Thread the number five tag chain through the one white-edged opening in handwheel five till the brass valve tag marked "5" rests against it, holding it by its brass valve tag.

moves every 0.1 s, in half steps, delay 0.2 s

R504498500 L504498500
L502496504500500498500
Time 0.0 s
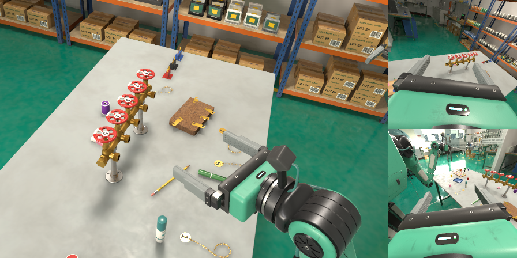C542 R643608439427514433431490572110e743665448 L517602347430520569569496572110e596673293

L499492510497500494494
L497486523492500487500
L494482535490500481494
L494478545487502475500
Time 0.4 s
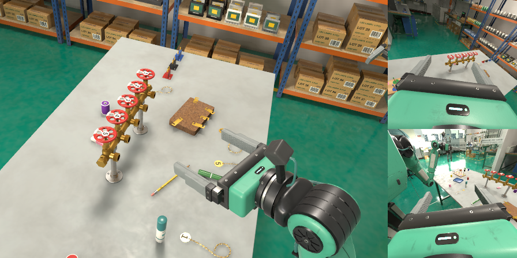C542 R643608439427514433431490572110e743665448 L516601349431523568569494572104e594672293

L493474555484502472495
L492472562482500468500
L492476563480500468495
L494478565480502468500
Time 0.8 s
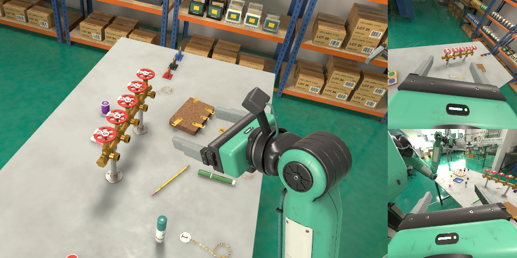C542 R643608439427515433431490572110e743665448 L514597358436539566568490572093e574659290

L496482567480502468494
L501490570480502468500
L503498574480502470494
L505508570482500472500
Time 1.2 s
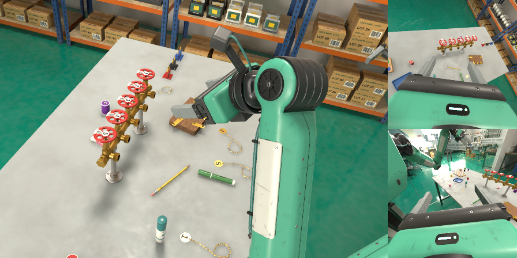C542 R643608439427515433431490572110e743665448 L512593374450565557565484575082e553635289

L508516564485500476500e462412517
L512524561485500480495e470436532
L517538568486500482500
L523552576486500484495
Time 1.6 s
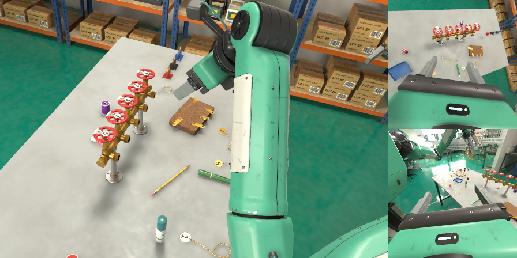C542 R643608439427515433431490572110e743666448 L512595387463580548561482577076e541612290

R502500500 L530570577486500488500e486520578
L533578568489498493496e493518561
L535584556492496497500
L538590550494496501497
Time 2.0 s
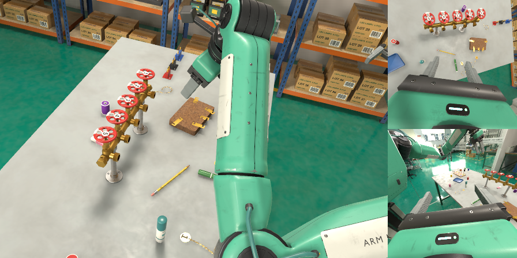C542 R643608439427515433431490572110e743665448 L515606401473588538558484580066e537610304

L540594545497496504500
L539596541497494506496
L539596537497494506500
L539596536499494508497
